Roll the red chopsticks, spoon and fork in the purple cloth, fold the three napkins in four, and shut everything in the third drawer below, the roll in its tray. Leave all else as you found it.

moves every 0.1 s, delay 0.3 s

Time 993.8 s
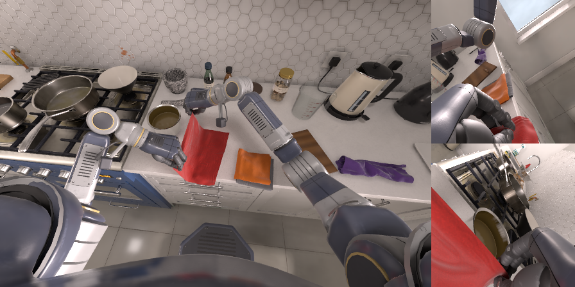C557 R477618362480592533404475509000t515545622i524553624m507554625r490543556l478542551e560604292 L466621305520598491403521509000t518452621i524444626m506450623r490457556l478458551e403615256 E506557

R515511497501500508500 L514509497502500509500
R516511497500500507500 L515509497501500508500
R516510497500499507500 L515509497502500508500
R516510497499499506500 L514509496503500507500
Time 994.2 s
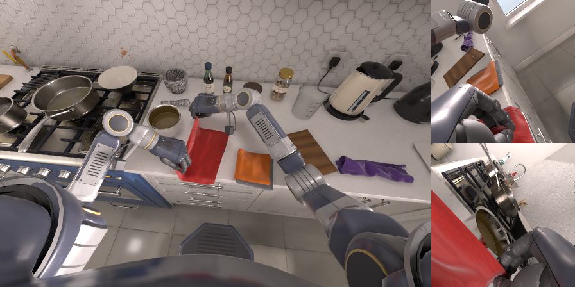C557 R481623362468588534407463509000t515545622i524553624m507554625r490543556l478542551e563611285 L469627305506600493401507510000t518452621i524444626m506450623r490457556l478458551e402613259 E506557

R516510497499499506500 L514508496503500506500
R516510497499499506500 L515508496503500506500
R516511497499499506500i498492497e505504491 L515508496503500506500
R516510497499499506500 L515508497504500506500
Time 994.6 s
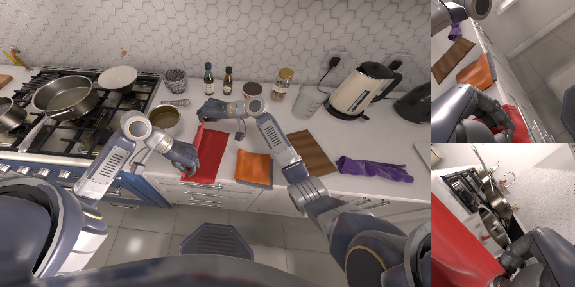C557 R487628361459585534411454508000t515545622i524553624m507554625r490543556l478542551e564615279 L474631305495600496401495510000t518452621i524444626m506450623r490457556l478458551e403613264 E506557

R514509497499499505500 L513507497503500505500
R510506498499500503500 L509505497502500503500
R506503498499500502500 L505503498501500502500
hold
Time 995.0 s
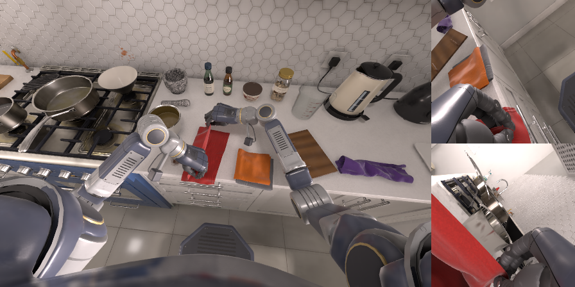C557 R494633360451581532416446508000t515545622i524553625m507554625r490543556l478542551e566618274 L480635304485599501402485509000t518452621i524444626m506450623r490457556l478458551e405613269 E506557

hold
hold
R498496500500500498500 L499496499500500499500
R496491500501500497500 L498492499499500497500
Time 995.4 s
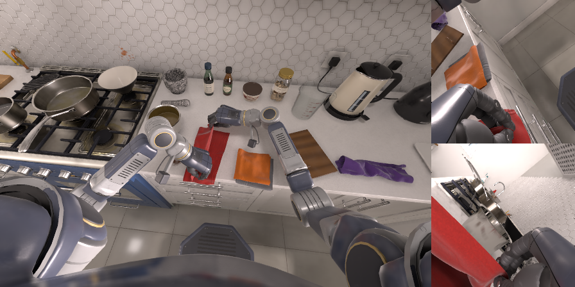C557 R496634359449580531417444508000t515545622i524553625m507554625r490543556l478542551e566619272 L482636304483599501402483509000t518452621i524444626m506450623r490457556l478458551e407613272 E506557

R494483500501501495500 L497487499498500495500
R492477500501501493500 L495482499497500494500
R490474500502501492500 L494479499497500493500
R490473500501501492500 L495478500497500492500
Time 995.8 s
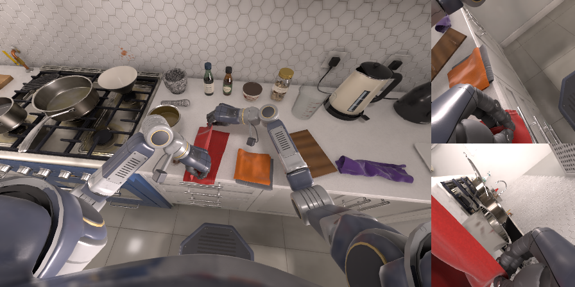C557 R495632360452582532416447508000t515545622i524553625m507554625r490543556l478542551e566618273 L481634304486599500401486509000t518452621i524444626m506450623r490457556l478458551e406613271 E506557

R492472500501500492500 L498478500496500493500
R495472500501500493500 L501477499496500494500e496494510
R500472499500499494500 L505475498496499494500e497492513
R503471498500499494500 L508474498496499494500
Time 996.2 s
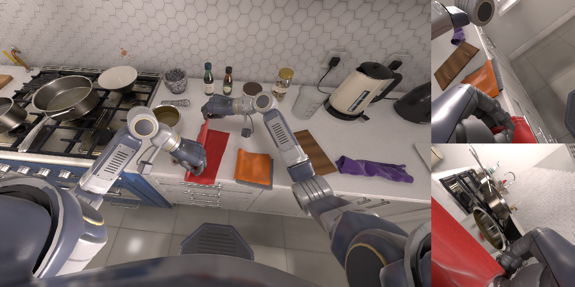C557 R491619360463587534409459508000t515545622i524553625m507554625r490543556l478542551e567613281 L480624304498600495400499510000t518452621i524444626m506450623r490457556l478458551e405612271 E506557

R505471498500499494500 L510474498497499495500
R505471498499498495500e506479519 L511474498497499495500
R506472499499498496500 L511474498497499495500
R508474499500499496500 L513475498497499495500
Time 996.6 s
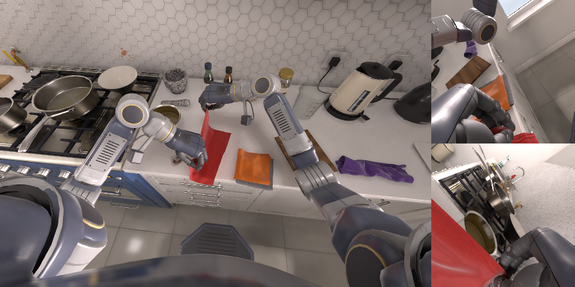C557 R491608360471589534406466507000t515545622i524553625m507554625r490543556l478542551e568608287 L482614303506599490401507509000t518452621i524444626m506450623r490457556l478458551e404610275 E506557

R510475498500499497500 L516477498498499496500
R513476498 L518479498498499498500
R515478498500499500500 L519480497498499499500
R515478498 L520480497499499498500
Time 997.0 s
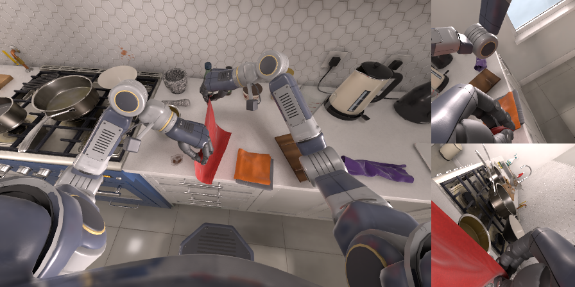C557 R494597360476591533404473506000t515545622i524553625m507554625r490543556l478542551e571600294 L488603303513598486401514507000t518452621i524444626m506450623r490457556l478458551e405606283 E506557

R515478497500499500500 L521480497499499498500
R515479497 L521480497e509483523
R516481497500499500500 L520482497499499499500e508482521
R515483498 L519484497e510485518
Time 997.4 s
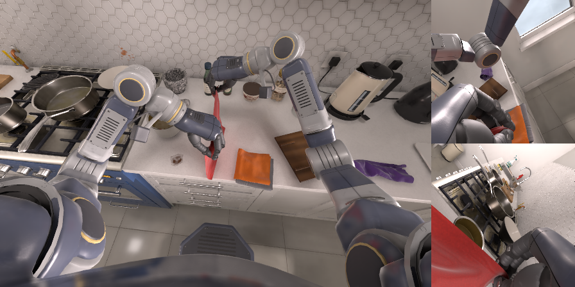C557 R500587359476591532404473504000t515545622i524553625m507554625r490543556l478542551e573595296 L496594302515597484401516505000t518452621i524444626m506450623r490457556l478458551e409600293 E506557

R511488498500499500500 L514488497
R508492498500499500500 L509492498500499500500
R504496498 L504496498
hold
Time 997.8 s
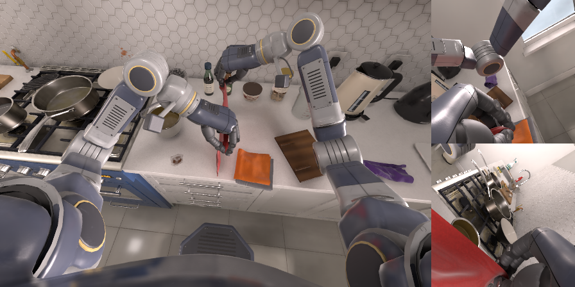C557 R506580359475591532404473503000t515545622i524553625m507554625r490543556l478542551e576591298 L504586301516597482402517504000t518452621i524444626m506450623r490457556l478458551e413593302 E506557

R499499499
hold
hold
hold
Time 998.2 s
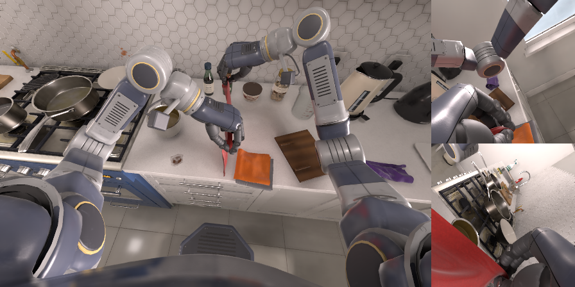C557 R508578359475591532404473503000t515545622i524553625m507554625r490543556l478542551e577590298 L506585301517597482402517503000t518452621i524444626m506450623r490457556l478458551e415591305 E506557

hold
hold
hold
hold
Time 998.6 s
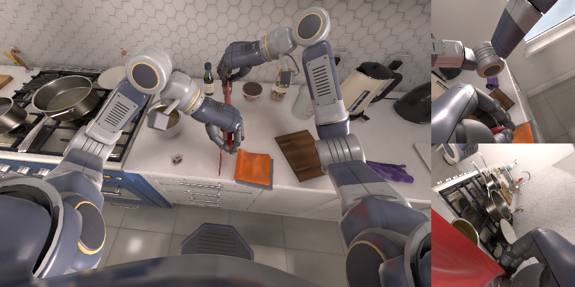C557 R508578359475591532404473503000t515545622i524553625m507554625r490543556l478542551e577589298 L506585301517597482402517503000t518452621i524444626m506450623r490457556l478458551e415591305 E506557

hold
hold
hold
hold
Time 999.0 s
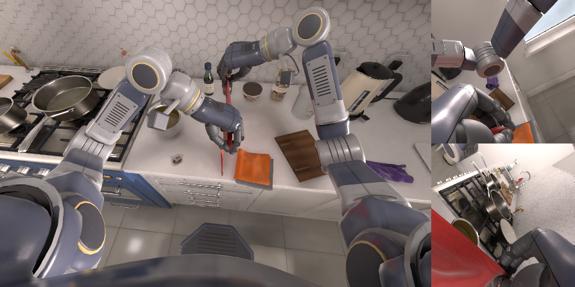C557 R508578359475591532404473503000t515545622i524553625m507554625r490543556l478542551e577589298 L506585301517597482402517503000t518452621i524444626m506450623r490457556l478458551e415591305 E506557

hold
hold
hold
hold
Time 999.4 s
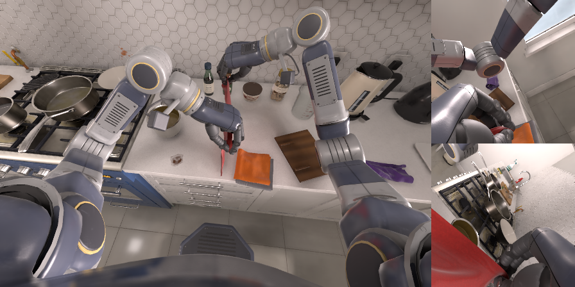C557 R508578359475591532404473503000t515545622i524553625m507554625r490543556l478542551e577589298 L506585301517597482402517503000t518452621i524444626m506450623r490457556l478458551e415591305 E506557

hold
hold
hold
hold
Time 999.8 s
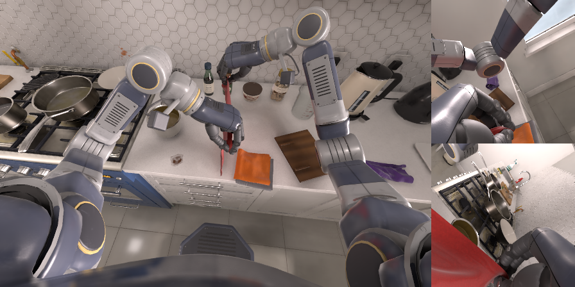C557 R508578359475591532404473503000t515545622i524553625m507554625r490543556l478542551e577589298 L506585301517597482402517503000t518452621i524444626m506450623r490457556l478458551e415591305 E506557

hold
hold
hold
hold
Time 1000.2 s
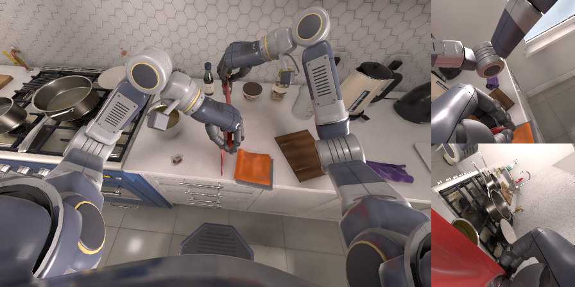C557 R508578359475591532404473503000t515545622i524553625m507554625r490543556l478542551e577589298 L506585301517597482402517503000t518452621i524444626m506450623r490457556l478458551e415591305 E506557

hold
hold
hold
R499502497 L501501498
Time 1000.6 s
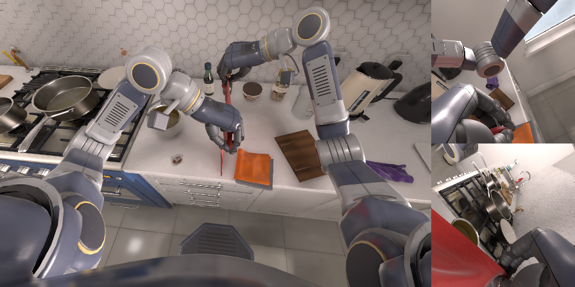C557 R508578359475591532404473503000t515545622i524553625m507554625r490543556l478542551e577589298 L506585301517597482402517503000t518452621i524444626m506450623r490457556l478458551e415591305 E506557

R498506496 L502503496
R497512495 L502507495
R495516495 L501510494500500499500
R492517496 L496512496
R488516497499499499500 L491514498500500498500
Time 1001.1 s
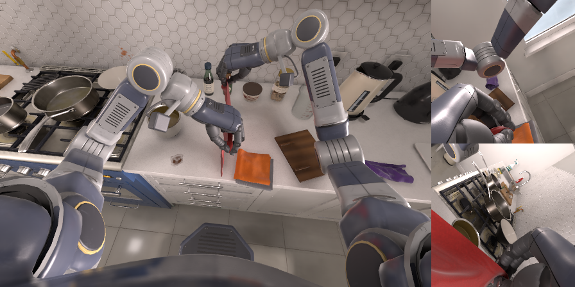C557 R507580358475591532404473503000t515545622i524553625m507554625r490543556l478542551e577592297 L506586300517597482402517503000t518452621i524444626m506450623r490457556l478458551e415592304 E506557

R486516499499499498500 L487515499500500497500
R485516500500500498500 L484515499
R484516500500501498500 L483515500500500498500
R485516500500501498500 L484515500
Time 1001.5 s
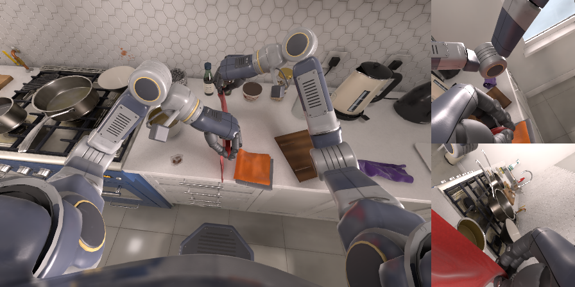C557 R504587357475592531404473502000t515545622i524553625m507554625r490543556l478542551e575595295 L505591300518597482402519503000t518452621i524444626m506450623r490457556l478458551e413597299 E506557

R486515500501501498500e496502500 L484515500501501499500
R486514500501501498500 L483514501501502499500
R485514500500501498500 L483514501
R485515500500501498500 L483514501500501500500
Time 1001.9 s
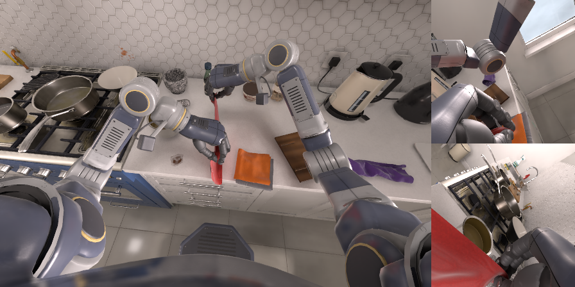C557 R498594357479593531403477503000t515545622i524553625m507554625r490543556l478542551e572597295 L498598300522596482403523503000t518452621i524444626m506450623r490457556l478458551e410606288 E506557

R485515500500501499500 L483514500500502500500e495507481
R485514500500502499500 L483514500e496506482
R485513500 L483514501500501500500e498507482
R486514501500501499500 L483513501501501500500e499507483
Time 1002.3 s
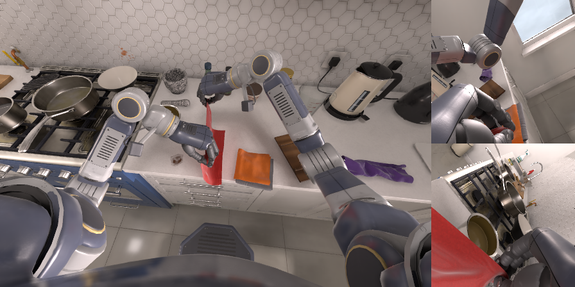C557 R491601358482593532402480504000t515545622i524553625m507554625r490543556l478542551e569598295 L490604301523596482403524505000t518452621i524444626m506450623r490457556l478458551e408611278 E506557

R486514501500501500500 L483513501e500506484
R486513500500502500500 L483513501501501501500e500505484
R486512500 L484512501502502500500e499503486
R488511501501501500500 L485511500e494500488
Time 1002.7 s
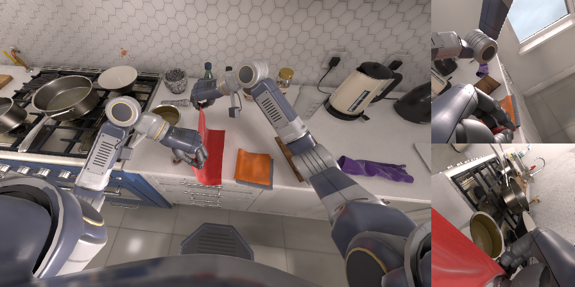C557 R485607359484594532402481506000t515545622i524553625m507554625r490543556l478542551e566599295 L483610302523596482403525507000t518452621i524444626m506450623r490457556l478458551e407614269 E506557

R491509500 L489509500e491497492
R495505500 L493506500e491495496
R498502499500501500500 L497502499e495496499
hold
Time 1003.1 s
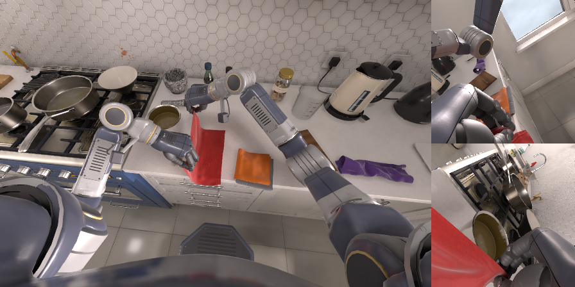C557 R478613360485594532402481508000t515545622i524553625m507554625r490543556l478542551e562601295 L475617303523596484404525509000t518452621i524444626m506450623r490457556l478458551e406615261 E506557

hold
hold
L501499499501500500500
hold
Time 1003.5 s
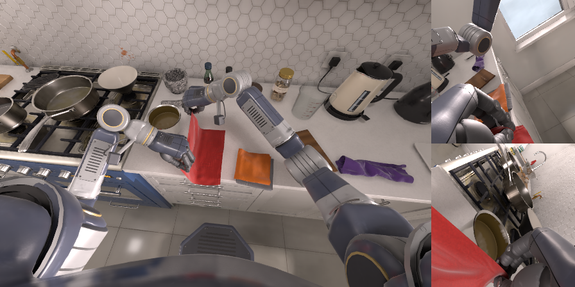C557 R477615360485594532402482509000t515545622i524553625m507554625r490543556l478542551e561601295 L473618303523596483403525509000t518452621i524444626m506450623r490457556l478458551e404615261 E506557

R502499499
hold
hold
hold
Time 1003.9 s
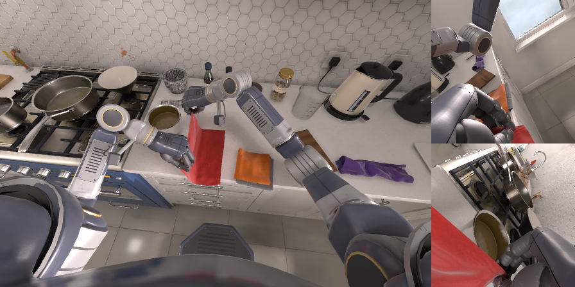C557 R477615360485594532402482509000t515545622i524553625m507554625r490543556l478542551e561601295 L473618303523596484403524509000t518452621i524444626m506450623r490457556l478458551e404615261 E506557

hold
R499500499500500501500 L499502499500500501500
R498502500500500502500 L498505500
R496504500501500504500 L496509501500500502500
R496506501501500505500 L495512501500500504500
R498507501501500507500 L497513501501500506500
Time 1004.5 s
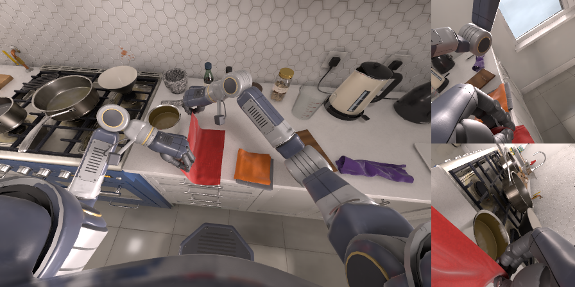C557 R477615360485593532402481509000t515545622i524553625m507554625r490543556l478542551e561601295 L473618303522596484403524509000t518452621i524444626m506450623r490457556l478458551e404615260 E506557

R502508500501500508500 L500513501501500507500
R508509499501500508500 L505512500501501508500
R512510499501500507500 L510510499502500508500
R514510499501500507500 L512508498503500508500
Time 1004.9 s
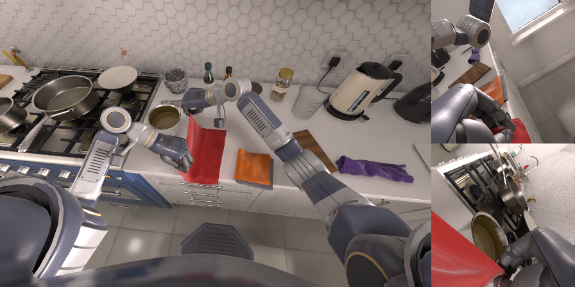C557 R475617361478592533404474509000t515545622i524553625m507554625r490543556l478542551e561604292 L471623304517597484402519509000t518452621i524444626m506450623r490457556l478458551e405615260 E506557

R514510498501500507500 L513507497503500508500
R514510498500499507500 L513507497503500507500
R514510498500499506500 L513507497503499507500
R514510498499499506500 L513507498503499506500
